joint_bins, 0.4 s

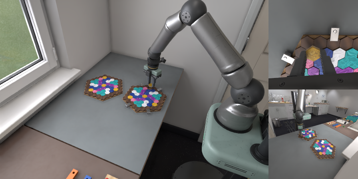R joints 13 44 -16 105 20 34 73, 501 -221 48, 0 0 -100, -91 41 0, 28. Torso joints 530. Base. Camera 241 709 748, 30 -73 -62, -92 -40 3

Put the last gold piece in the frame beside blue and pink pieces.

123 131 126 128 133 127 142 45 128 128 128 128
